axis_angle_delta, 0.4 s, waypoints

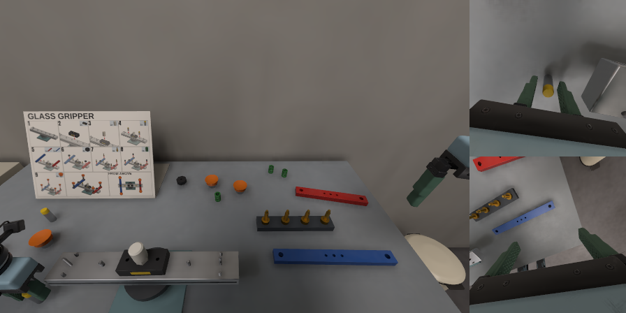R 402 -383 263, 0 1 -100, -21 -98 -1, 110. L 339 449 34, -1 0 -100, 2 -100 0, 38. Base. Camera 188 0 533, 79 0 -61, 0 -100 0

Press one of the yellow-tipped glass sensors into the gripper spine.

left position: 0.0 0.0 0.0; gripper: 0.0
base: 0.0 0.0 0.0
